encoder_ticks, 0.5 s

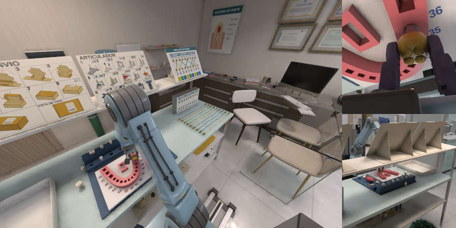R joints -6 29 -7 120 -3 39 1, 483 7 90, -3 1 -100, -30 -96 0, 30. Torso joints 509. Base. Camera 5 124 696, 61 -57 -56, -68 -73 0
1975,2376,1964,3414,2019,2490,2058,30,509,0,0,2048

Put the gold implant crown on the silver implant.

1978,2386,1969,3417,2024,2474,2055,0,509,0,0,2048
